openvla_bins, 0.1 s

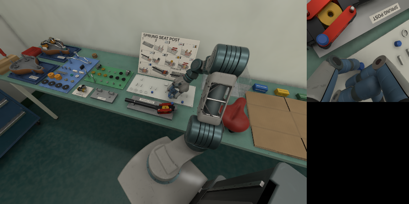R 117 -44 840, -50 57 65, -1 -76 65, 9, tips 0 -8 157, -14 0 122, 0 20 159, 23 0 95. Camera 1462, 0 -61 -79

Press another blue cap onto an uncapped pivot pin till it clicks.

128 129 129 130 114 133 0 128 128 128 128 128 128 128 128 128 128 128 128
